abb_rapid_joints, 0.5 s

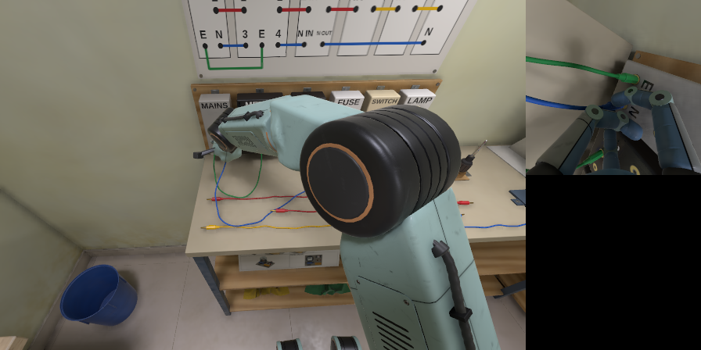R joints -28 27 81 -33 25 58, 641 297 69, 61 15 -78, 79 -17 59, 18, tips 0 29 103, 11 0 131, -12 0 131. Torso joints 106. Base. Camera 75 206 535, 70 -4 -72, -6 -100 0
MoveAbsJ [-28.4,27.0,81.4,-32.7,25.3,58.1], vmax, fine, tool0;
g_MoveTo 18.2;
Set_thumb [0.0,28.7,102.8];
Set_index [10.8,-0.4,131.0];
Set_middle [-11.8,0.1,131.1];
Set_torso [105.6];
Set_base [0.0,0.0,0.0];

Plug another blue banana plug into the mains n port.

MoveAbsJ [-28.4,26.9,81.5,-32.8,25.3,58.2], vmax, fine, tool0;
g_MoveTo 35.9;
Set_thumb [0.0,27.8,101.7];
Set_index [22.9,11.8,140.2];
Set_middle [-23.7,12.4,140.2];
Set_base [0.1,0.0,0.0];
